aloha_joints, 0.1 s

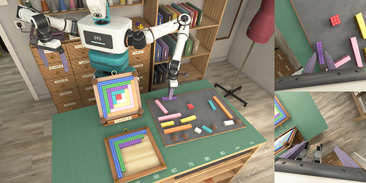R joints 126 29 -99 94 -59 97 -116, 424 -117 343, 0 0 -100, 0 -100 0, 128. L joints 67 135 -105 133 -100 56 -68, 106 497 42, 0 0 -100, 92 38 0, 35. Torso joints 391. Base. Camera 1059 620 939, -69 -27 -68, -36 93 0
[1.170, 2.355, -1.836, 2.326, -1.748, 0.976, -1.191, 0.27, 2.192, 0.515, -1.728, 1.643, -1.024, 1.688, -2.021, 1.00, 0.391, 0.000, 0.000, 0.000]

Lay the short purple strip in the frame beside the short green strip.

[1.171, 2.333, -1.869, 2.315, -1.778, 0.951, -1.171, 0.27, 2.193, 0.516, -1.728, 1.645, -1.024, 1.687, -2.021, 1.00, 0.391, 0.000, 0.000, 0.000]
